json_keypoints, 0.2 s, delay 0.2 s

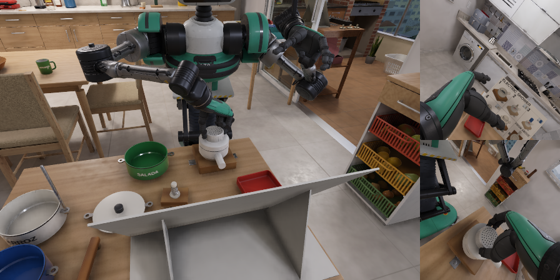R 466 -4 111, 0 -1 -100, -45 89 -1, 49, tips 17 13 125, 25 77 125, 6 78 125, -10 43 56, -22 42 50. L 498 197 342, 74 -61 -29, -61 -79 8, 96, tips 15 12 123, 24 -105 124, 6 -106 125, -10 -41 67, -21 -39 60. Base. Camera 1049 -89 508, -80 10 -59, 11 99 2
{"right": {"points": [466.3, -2.8, 230.9, 481.4, -35.1, 111.2, 450.0, 26.8, 110.6], "thumb": [17.3, 13.4, 124.6], "index": [24.7, 77.3, 125.2], "middle": [6.0, 78.3, 124.8], "ring": [-10.1, 43.2, 55.8], "little": [-22.0, 42.0, 50.4]}, "left": {"points": [408.6, 269.3, 377.1, 462.0, 151.0, 346.7, 533.1, 242.3, 337.9], "thumb": [15.0, 12.3, 123.0], "index": [23.7, -105.4, 124.3], "middle": [5.9, -106.1, 125.3], "ring": [-9.6, -40.5, 66.7], "little": [-21.3, -39.2, 59.5]}, "base": [0.0, 0.0, 0.000]}

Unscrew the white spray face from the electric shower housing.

{"right": {"points": [468.4, -1.6, 231.0, 493.4, -7.8, 110.7, 440.2, 2.8, 111.3], "thumb": [16.9, 53.6, 112.6], "index": [22.6, 59.7, 122.1], "middle": [5.9, 60.5, 120.0], "ring": [-10.7, 42.6, 55.5], "little": [-21.6, 42.0, 50.3]}, "left": {"points": [409.1, 270.0, 376.5, 462.4, 151.7, 346.2, 533.6, 242.9, 337.3], "thumb": [15.0, 11.9, 123.1], "index": [23.8, -105.4, 124.3], "middle": [5.5, -106.2, 125.3], "ring": [-9.8, -40.1, 66.7], "little": [-21.0, -39.1, 59.3]}}
